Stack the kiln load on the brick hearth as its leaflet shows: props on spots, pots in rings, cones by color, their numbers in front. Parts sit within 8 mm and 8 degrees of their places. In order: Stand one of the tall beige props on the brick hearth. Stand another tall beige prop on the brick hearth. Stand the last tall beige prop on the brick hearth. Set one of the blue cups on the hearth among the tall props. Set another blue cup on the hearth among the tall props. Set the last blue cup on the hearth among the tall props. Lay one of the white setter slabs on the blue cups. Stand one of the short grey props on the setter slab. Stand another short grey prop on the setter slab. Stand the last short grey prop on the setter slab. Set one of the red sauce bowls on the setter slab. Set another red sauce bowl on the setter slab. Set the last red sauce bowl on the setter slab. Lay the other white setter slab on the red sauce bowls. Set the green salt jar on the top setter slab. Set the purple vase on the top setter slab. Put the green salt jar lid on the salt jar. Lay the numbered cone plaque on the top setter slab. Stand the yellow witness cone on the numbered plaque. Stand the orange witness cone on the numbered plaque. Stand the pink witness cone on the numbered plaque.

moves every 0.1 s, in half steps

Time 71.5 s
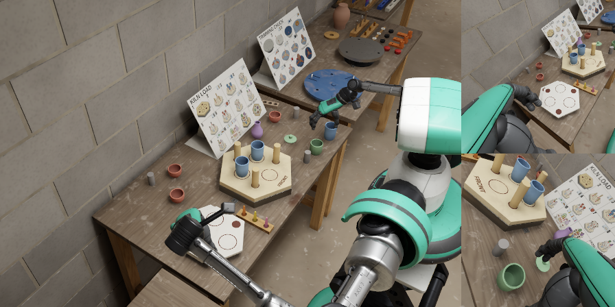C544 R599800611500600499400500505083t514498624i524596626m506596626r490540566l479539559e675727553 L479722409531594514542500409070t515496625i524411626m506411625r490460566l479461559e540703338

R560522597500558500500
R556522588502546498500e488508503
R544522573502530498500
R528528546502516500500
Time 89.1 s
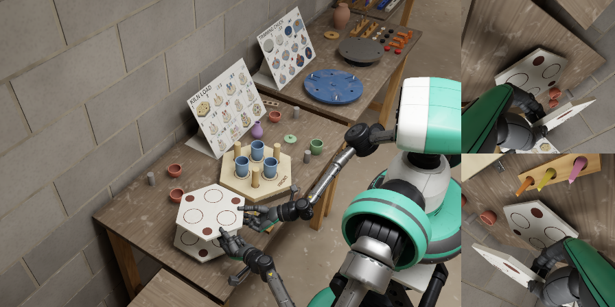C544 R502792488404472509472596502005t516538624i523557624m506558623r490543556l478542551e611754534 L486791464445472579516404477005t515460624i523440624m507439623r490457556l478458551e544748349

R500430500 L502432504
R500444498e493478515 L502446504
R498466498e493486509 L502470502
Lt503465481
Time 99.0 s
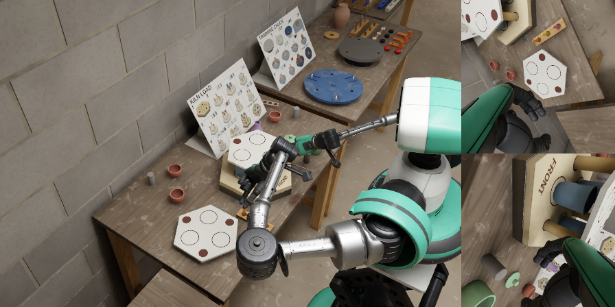C544 R573804581516559579408539490056t515511624i524582625m506582625r490541566l478539559e666737553 L505751459447565446507440421026t515474624i524433625m506432625r490460566l479461560e510712386

R514500523443530519500 L460452429540456469500
R512498523444528521500 L460452427542458468500
R512500521442526523500 L460452425541460466500
R514502523442524525500 L460454425543464464500
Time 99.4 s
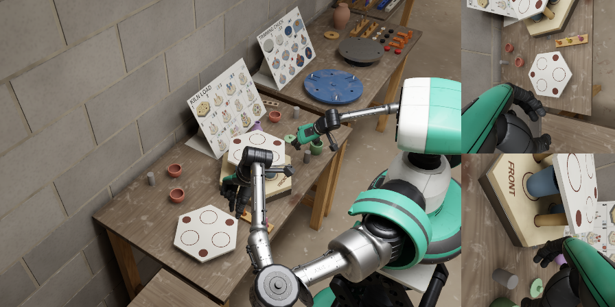C544 R576805585518588545402522497056t515511624i524582625m506582625r490541566l478539559e670732554 L498742445481589458521462410026t515474624i524433625m506432625r490460566l479461560e518710362

R516504525442522527500 L460454425543468464500
R516506525448520526500 L460456425545472462500
R518508527454518524500 L459456423547476460500
R516522521467512517500 L457452413547478462500
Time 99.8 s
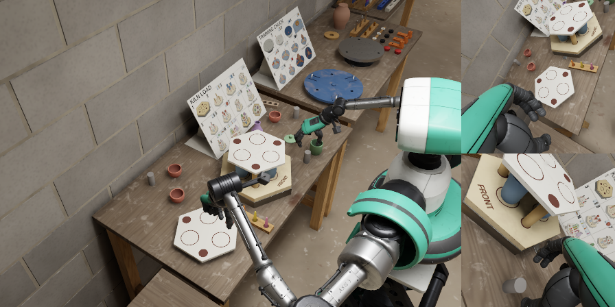C544 R579807589504600507400504507056t515511624i524582625m506582625r490541566l478539559e673729554 L490732430513599489533485407026t515474624i524433625m506432625r490460566l479461560e533707344

R511536513485506509500 L452448406543482466500
R504532504 L457450413530488475500
R502514500498500500500 L466460431515494487500
L481476459
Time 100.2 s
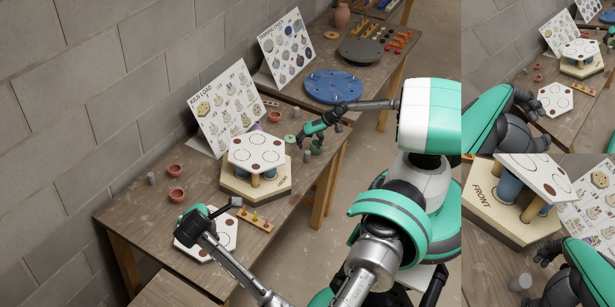C544 R580812590500600500400500509056t515511624i524582625m506582625r490541566l478539559e672732553 L482722413531594514541500409026t515474624i524433625m506432625r490460566l479461560e540705338

L495490486500500498500
hold
R500500500 L502500502
R500500500t500503500i500498500m500499500 L500500500
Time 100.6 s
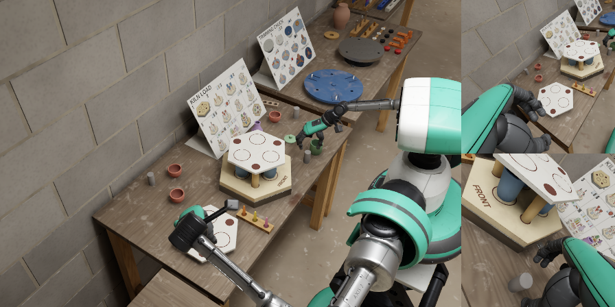C544 R580812590500600500400500509056t515511624i524582625m506582625r490541566l478539559e672732553 L481721411531594514541500409026t515474624i524433625m506432625r490460566l479461560e540705339

R498514498t500506500i500495500m500495500
R496530498
R496540498t500505500i500495500m500495500
R496540500t500504500i500495500m500495500e486518497
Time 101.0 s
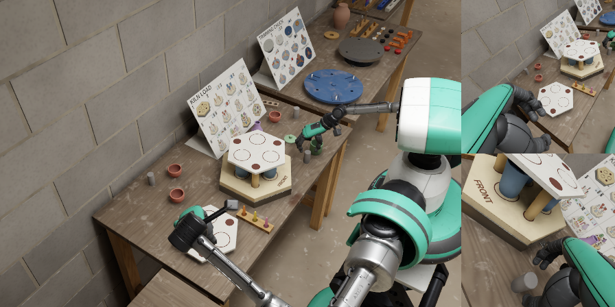C544 R579817590500600499400500509046t515517625i524577625m506578625r490541566l478539559e670735553 L481721411531594514541500409026t515474624i524433625m506432625r490460566l479461560e540705339

R500538500t500504500i500495500m500495500e486514499
R500534500t499504500i500495500m500495500
R500524500t499504500i500495500m500495500
Rt500504500i500495500m500495500
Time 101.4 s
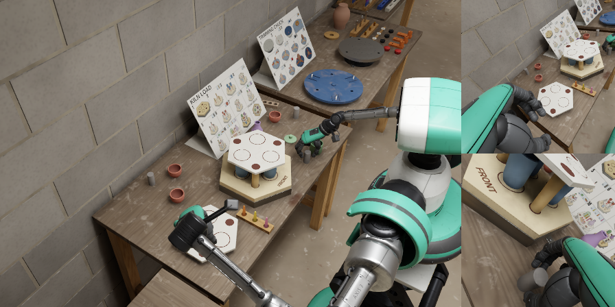C544 R579825590500600499400500509035t515521625i523571625m506572625r490541566l478539559e667738552 L481721411531594514541500409026t515474624i524433625m506432625r490460566l479461560e540705339

Rt500505500i500495500m500495500
Rt500505500i500495500m500495500
Rt500505500i500495500m500495500
Rt500505500i500495500m500495500
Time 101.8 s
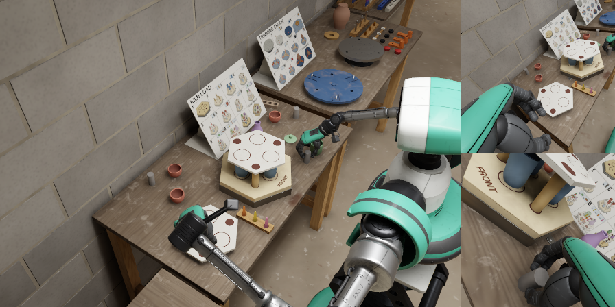C544 R579825590500600500400500509025t515526625i524565625m506566625r490541566l478539559e667738552 L481721411531594514541500409026t515474624i524433625m506432625r490460566l479461560e540705339

Rt500501500i500499500m499500500
Rt500506498i500498499m500498499
Rt501512497i499496499m500496498r500500497l501500498
Rt501515496i499493498m500494498
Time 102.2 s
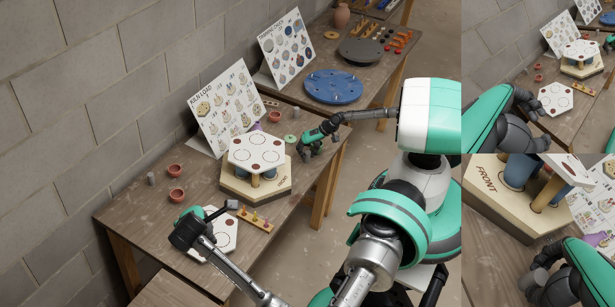C544 R579825590500600500400500509022t515528624i524565625m506565625r490541565l478539559e667738552 L481721411531594514541500409026t515474624i524433625m506432625r490460566l479461560e540705339

R500498500l501500497
R500482498t501514496i499492497m500492497r500500497
R498458498l501500498
R484428495i499492498r500500497l500500498
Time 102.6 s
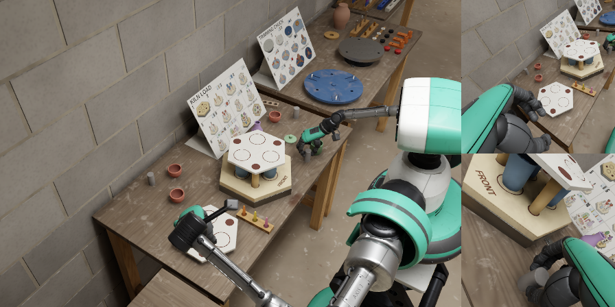C544 R579821590500600500400500509021t515528624i524564625m506565625r490540562l479540556e668736553 L481721411531594514541500409026t515474624i524433625m506432625r490460566l479461560e540705339

R469402491r500500497l500500498
R459384485
R454378484r500501497l500501498
R450380482
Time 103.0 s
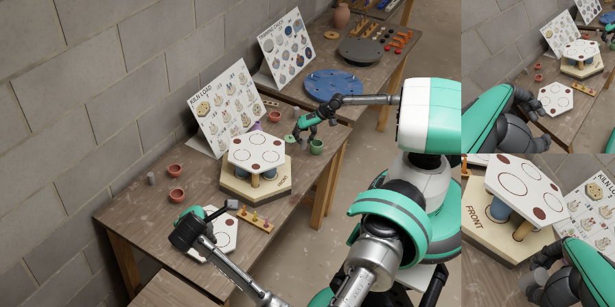C544 R571798587500600500400500509021t515528624i524564625m507564625r490540559l479540554e670729555 L481721411531594514541500409026t515474624i524433625m506432625r490460566l479461560e540705339

R446382480
R436396477r500501498l500501498
R426416474
R417452471
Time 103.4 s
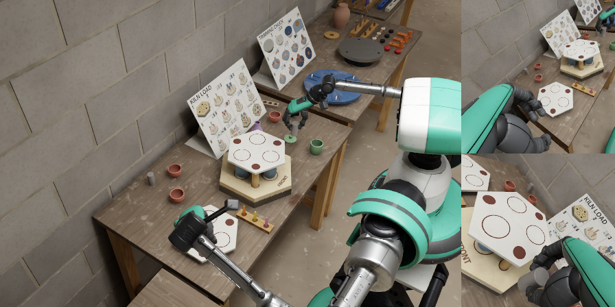C544 R558777582500600500400500509021t515528624i524564625m507564625r490542556l478541551e662729557 L481721411531594514541500409026t515474624i524433625m506432625r490460566l479461560e540705339

R417486471t502514496r500502499e428518506
R436516475
R463528485
R485524493
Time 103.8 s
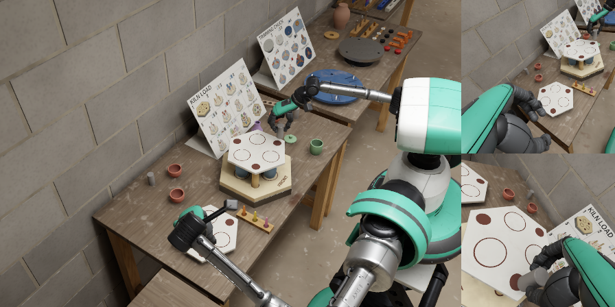C544 R544778577501600499400501509021t515528624i524564625m507564625r490543555l478541551e650733558 L481721411531594514541500409026t515474624i524433625m506432625r490460566l479461560e540706339

hold
hold
hold
R498512498
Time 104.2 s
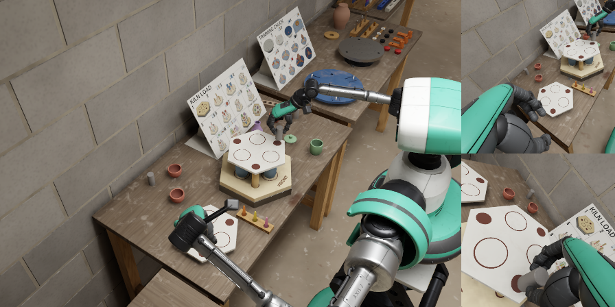C544 R544779577500600500400500509021t515528624i524564625m507564625r490543555l478541551e650733558 L481721411531594514541500409026t515474624i524433625m506432625r490460566l479461560e540706339

R496524496
R496528496
R498522500
R500512500
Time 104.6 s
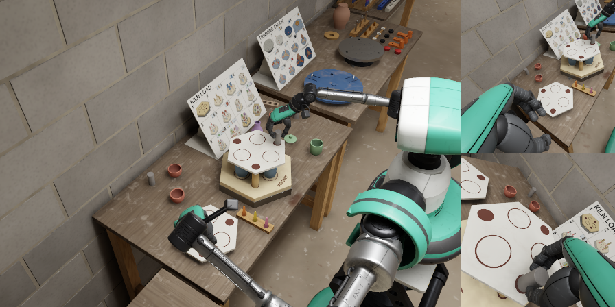C544 R543784577500600499400500509021t515528624i524564625m507564625r490543555l478541551e649735557 L481721411531594514541500409026t515474624i524433625m506432625r490460566l479461560e540706339

hold
hold
hold
Rt501507499i499496499m500496499
Rt500501500i500499500m500499500
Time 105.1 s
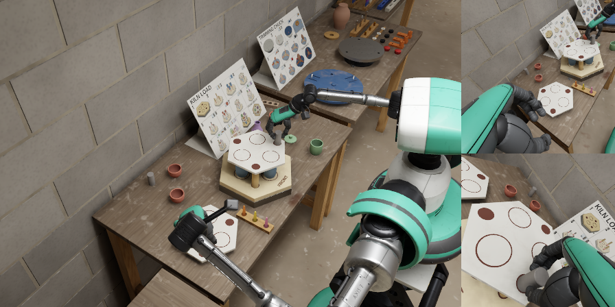C544 R543785577500600500400500509021t515528624i524564625m507564625r490543555l478541551e649735557 L481721411531594514541500409026t515474624i524433625m506432625r490460566l479461560e540706339

Rt500499500i500501500m500501500
Rt500499500i500502500m500502500
R502498500t500498500i500503500m500503500
Rt500498500i500503500m500503500
Rt500492500i500509500m500508500r500498504l500500502
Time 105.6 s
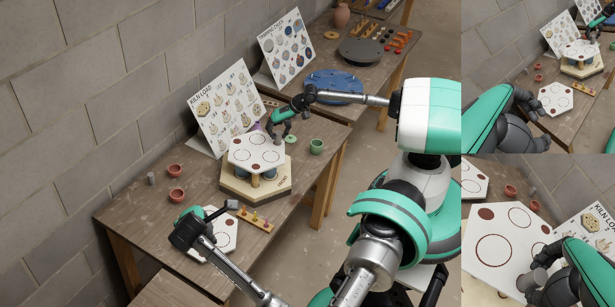C544 R543784577500600500400500509027t515525625i524567626m507568625r490543555l478541551e649735557 L481721411531594514541500409026t515474624i524433625m506432625r490460566l479461560e540706339

Rm500508500l500499503
Rr500498507l501498506
Rr500500504
R500494500i500502500m500501500r500499503l500500503
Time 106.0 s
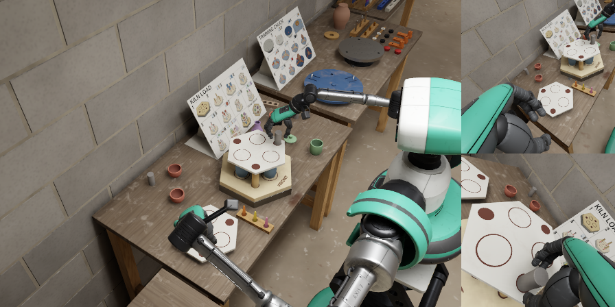C544 R543785577500600500400500509042t515518625i524575626m507575625r490541562l479540556e649735557 L481721411531594514541500409026t515474624i524433625m506432625r490460566l479461560e540706339

R500478500t500493500i499507500m500507500r500500502l500500502
R500460500l500500502
R502446502r500500502
R511440509i500502500r500500502
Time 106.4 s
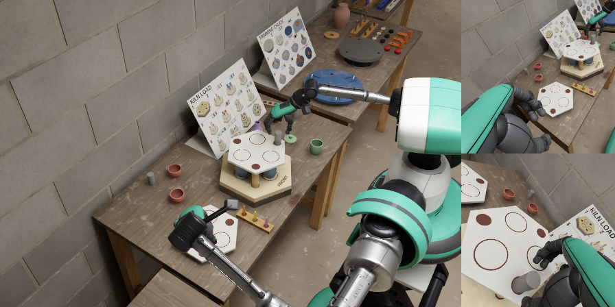C544 R543777577500600500400500509055t515512625i523582626m507582625r490541564l478540558e649733558 L481721411531594514541500409026t515474624i524433625m506432625r490460566l479461560e540706339

R530446522l501500501
R551462536r500499501
R574492550
R591520561
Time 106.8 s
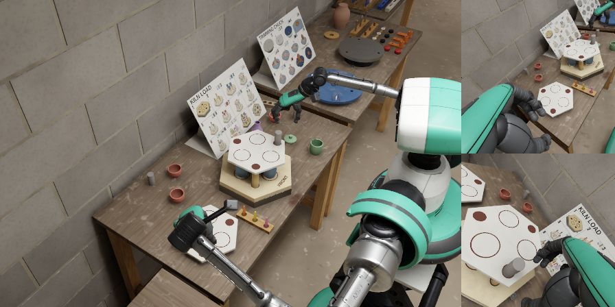C544 R553770584500600500400500509056t515511625i523582626m507582625r490540566l479539559e657729558 L481721411531594514541500409026t515474624i524433625m506432625r490460566l479461560e540705339

R596540564
R592554565
R587566561
R583572557
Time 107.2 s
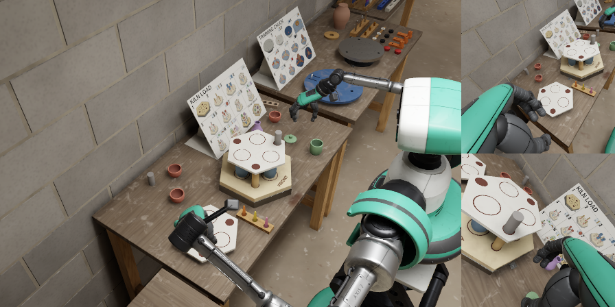C544 R573781597500600500400500509056t515511625i523582626m507582625r490540566l479539559e669725556 L481721411531594514541500409026t515474624i524433625m506432625r490460566l479461560e540706339

R581574555
R574572550e514500495
R560560541
R541544529
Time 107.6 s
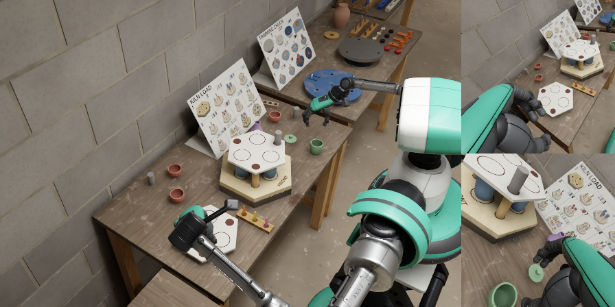C544 R588795608500600499400500509056t515511625i523582626m507582625r490540566l479539559e673726555 L481721411531594514541500409026t515474624i524433625m506432625r490460566l479461560e540705339

R521524512
hold
hold
hold
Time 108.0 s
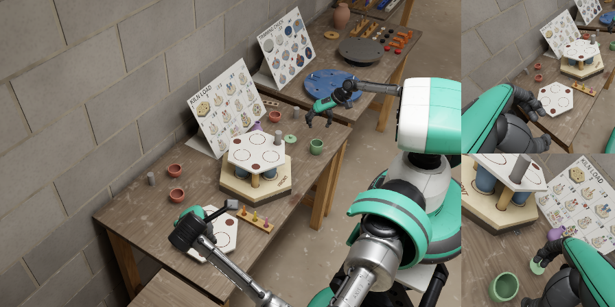C544 R591798609500600500400500509056t515511625i523582626m507582625r490540566l479539559e673727555 L481721411531594514541500409026t515474624i524433625m506432625r490460566l479461560e540705339

hold
B505498500
B512495501
B519491501
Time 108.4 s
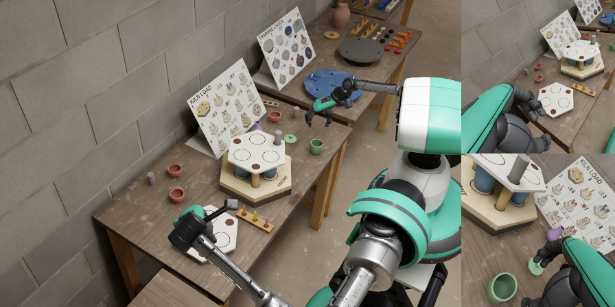C544 R590797610500600500400500509056t515511625i523582626m507582625r490540566l479539559e671726557 L481721412531594515541501409026t515474624i524433625m506432625r490460566l479461560e539705341

B525488501
B531485501
B536483501
B540482501
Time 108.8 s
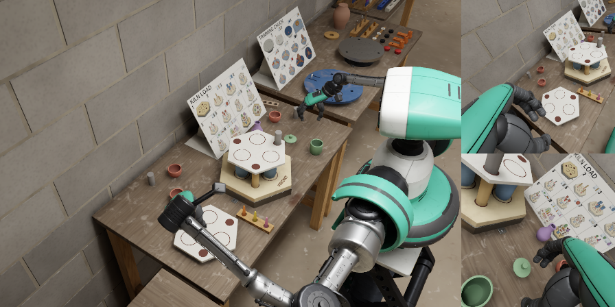C544 R582798623500600500400500509056t515511625i523582626m507582625r490540566l479539559e664727569 L474721424531594514541500409026t515474624i524433625m506432625r490460566l479461560e532705353

B542481502
B543480502
B543480502
B541481501
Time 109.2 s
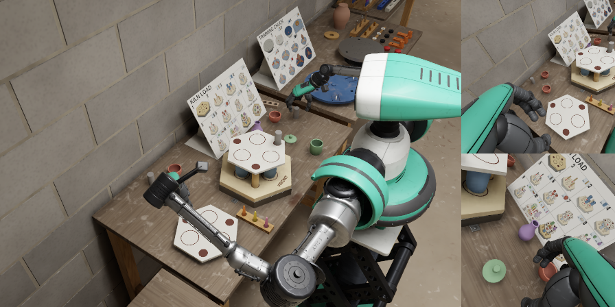C544 R573798638500600500400500508056t515511625i523582626m507582625r490540566l479539559e654727586 L465721439531594514542500409026t515474624i524433625m506432625r490460566l479461560e523705369

B538483501
B534485501
B528487501
B522489501
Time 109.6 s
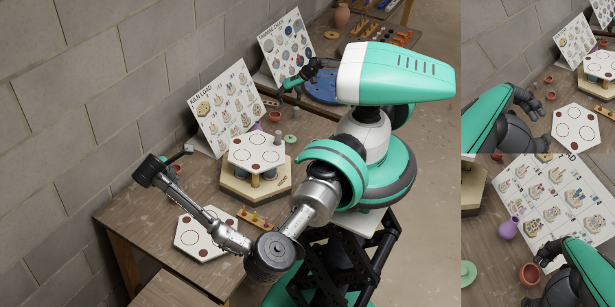C544 R563798654500600499400500508056t515511625i523582626m507582625r490540566l479539559e646727600 L455721455531594514542500409026t515474624i524433625m506432625r490460566l479461560e515705383

B515493501
B507497500
hold
hold
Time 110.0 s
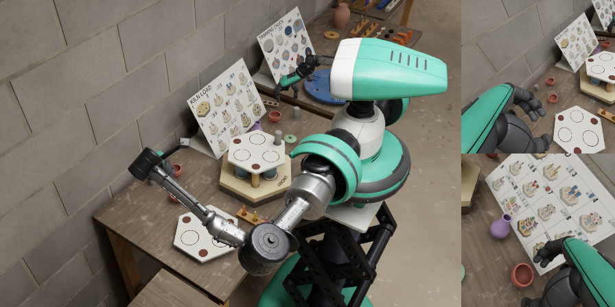C544 R561798658500600499400500508056t515511625i523582626m507582625r490540566l479539559e643727604 L453721458531594514542500409026t515474624i524433625m506432625r490460566l479461560e513705386

hold
hold
hold
hold
